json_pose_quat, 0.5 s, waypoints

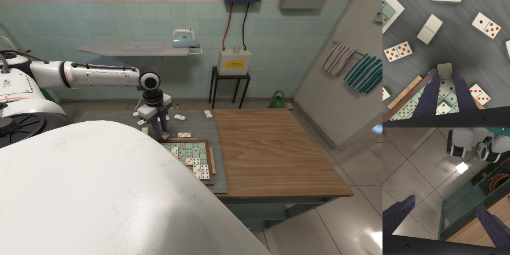R 322 -188 271, 0 0 -100, 0 100 0, 128. L 301 462 65, 1 1 -100, 97 23 1, 28. Base. Head 49 46. Camera 123 61 532, 46 52 -72, 75 -66 0
{"right": {"position": [0.322, -0.188, 0.271], "rotation": [0.001, 0.000, 1.000, 0.000], "gripper": 0.128}, "left": {"position": [0.301, 0.462, 0.065], "rotation": [0.000, -0.619, -0.785, -0.005], "gripper": 0.028}, "base": [0.000, 0.000, 0.000], "head": [0.850, 0.804]}

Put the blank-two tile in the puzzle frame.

{"left": {"position": [0.267, 0.403, 0.062], "rotation": [0.002, -0.349, -0.937, -0.001], "gripper": 0.024}, "head": [0.847, 0.803]}
